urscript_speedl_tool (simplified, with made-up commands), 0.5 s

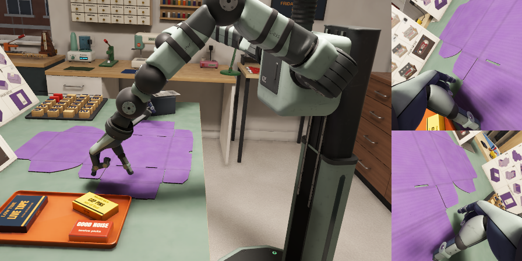R -187 398 1191, 16 99 5, -94 17 -31, 61, tips 13 -11 103, 13 89 104, 5 37 65, -8 34 61. L -193 407 746, 18 98 -3, 97 -18 -17, 61, tips 13 11 103, 13 -89 104, 5 -37 62, -8 -34 55. Base. Camera 442, 2 36 93, 100 -5 0

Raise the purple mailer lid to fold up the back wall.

right: speedl(in_tool([0.006, 0.002, 0.021, 0.00, 0.00, 0.00]), a=5)
right: rq_move(62)
right: set_thumb([0.000, 0.000, 0.000])
right: set_index([0.000, 0.000, 0.000])
right: set_middle([0.000, 0.000, -0.002])
right: set_ring([-0.001, 0.000, -0.006])
left: speedl(in_tool([0.002, -0.004, 0.018, 0.00, 0.00, 0.00]), a=5)
left: rq_move(62)
left: set_thumb([0.000, 0.000, 0.000])
left: set_index([0.000, 0.000, 0.000])
left: set_middle([0.000, 0.000, 0.000])
left: set_ring([0.000, 0.000, 0.000])
set_base([0.000, 0.000, 0.000])
